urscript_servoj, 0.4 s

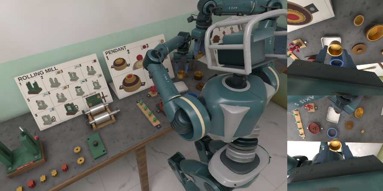R joints 154 22 -105 98 -31 96 56, 292 -51 307, 1 0 -100, 25 -97 0, 39. L joints 112 -4 -100 69 -59 96 41, 424 -69 105, -15 10 -98, -50 -87 -1, 47. Torso joints 248. Base. Camera -280 566 748, 66 -34 -67, -50 -87 -6
servoj([2.6909, 0.3880, -1.8243, 1.7044, -0.5430, 1.6752, 0.9836]) # right
rq_move(164) # right
servoj([1.9514, -0.0710, -1.7466, 1.2039, -1.0361, 1.6680, 0.7119]) # left
rq_move(145) # left
set_torso([0.248])
set_base([0.000, 0.000, 0.0000])

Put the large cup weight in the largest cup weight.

servoj([2.6906, 0.3877, -1.8244, 1.7034, -0.5432, 1.6755, 0.9831]) # right
rq_move(187) # right
servoj([1.9516, -0.0716, -1.7465, 1.2021, -1.0358, 1.6692, 0.7109]) # left
rq_move(168) # left
set_base([-0.011, -0.060, 0.0000])
